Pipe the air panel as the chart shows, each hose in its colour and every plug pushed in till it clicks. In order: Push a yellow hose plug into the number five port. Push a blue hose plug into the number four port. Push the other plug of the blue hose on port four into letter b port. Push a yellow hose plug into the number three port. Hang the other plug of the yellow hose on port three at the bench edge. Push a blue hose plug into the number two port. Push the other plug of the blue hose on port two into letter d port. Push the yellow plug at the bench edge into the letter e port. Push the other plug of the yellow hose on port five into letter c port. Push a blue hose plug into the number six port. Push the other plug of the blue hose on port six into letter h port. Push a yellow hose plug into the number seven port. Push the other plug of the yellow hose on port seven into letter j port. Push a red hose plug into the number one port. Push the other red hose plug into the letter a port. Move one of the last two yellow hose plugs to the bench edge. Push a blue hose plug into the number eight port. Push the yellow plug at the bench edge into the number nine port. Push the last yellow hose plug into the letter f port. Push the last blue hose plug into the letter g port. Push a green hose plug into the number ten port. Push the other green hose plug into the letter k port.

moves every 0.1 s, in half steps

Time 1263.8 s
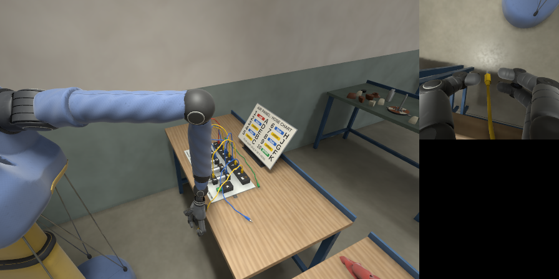C534 R476764420487597479451512586031t500473659i515526660m485526660e487573410

R501498498
hold
hold
hold
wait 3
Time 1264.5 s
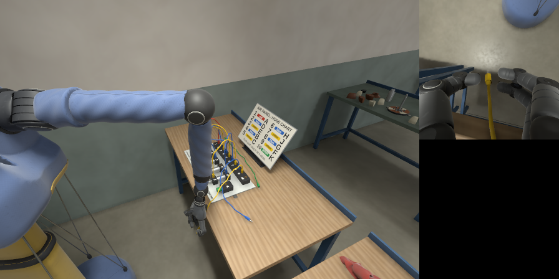C534 R477764420487597479451512586031t500473659i515526660m485526660e487573410

R501506498507498494500
R503514497514498488500e500504515
R502516494519496482500
R502510496524496480500
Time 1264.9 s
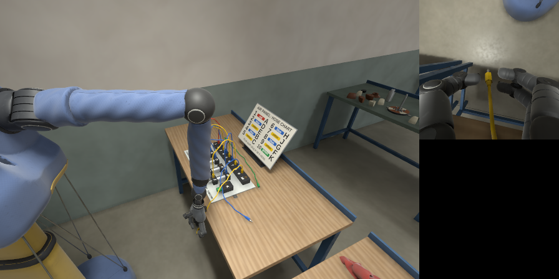C534 R478767420494599486450509586031t500473659i515526660m485526660e487573411

R501506498527496477500e500500511
R501504498528496475500
R501506498528496475500
R504506500527496477500
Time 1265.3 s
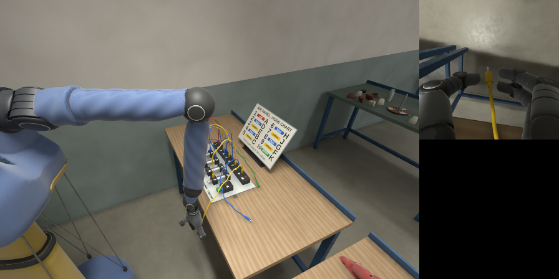C534 R479769420510599504448502586031t500473659i515526660m485526660e487573413

R506506500520498484500
R509504504510498491500
R507502505
hold
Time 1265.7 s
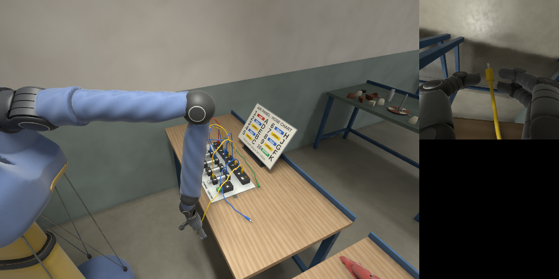C534 R481770421517598513447498585031t500473659i515526660m485526660e487576415

hold
hold
hold
Rt500505500i500496500m500496500
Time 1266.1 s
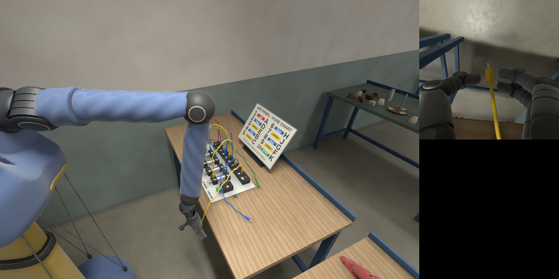C534 R481770421517598513447498585030t500473659i515525660m485526660e487576415

Ri500495500m500495500
Rt500505500i500495500m500495500
Rt500503500i500495500m500495500
Rt500502500i500495500m500495500
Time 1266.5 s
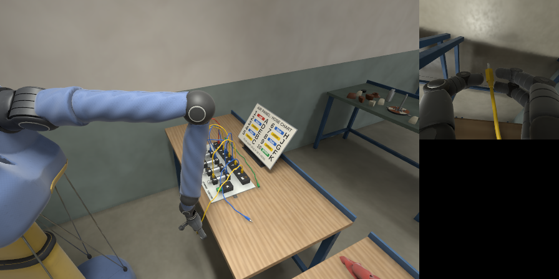C534 R481770421517598513447498585018t500479659i515519660m485520660e487576415

Rt500503500i500495500m500495500
Rt500503500i500495500m500495500
Rt500504500i500495500m500495500
Rt500504500
